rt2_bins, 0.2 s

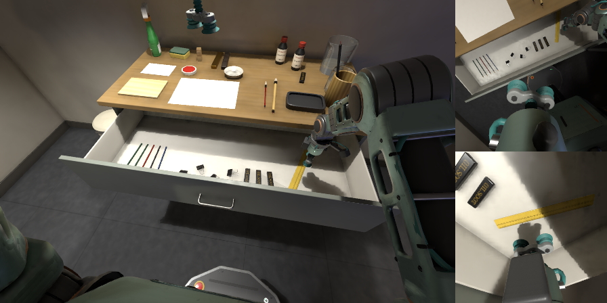R 623 -228 111, 5 -1 -100, 94 -33 5, 40. L 522 128 582, 2 -12 -99, -61 -79 8, 40. Camera 125 13 718, 62 10 -78, 17 -99 0

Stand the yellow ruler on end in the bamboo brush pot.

0 129 136 111 129 135 127 0 128 128 128 128 128 128 0
